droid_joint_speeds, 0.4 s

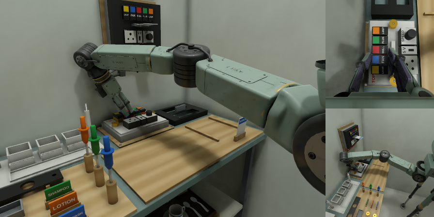R joints 9 102 -100 47 -100 105 117, 899 55 83, 6 -48 -87, -99 -12 0, 44. Torso joints 612. Base. Camera 174 327 343, 80 -50 -32, -54 -84 -1

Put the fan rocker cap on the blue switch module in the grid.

[-0.01, 0.02, 0.00, 0.01, 0.00, 0.02, 0.00, 0.51, 0.002, 0.000, 0.000, 0.000]
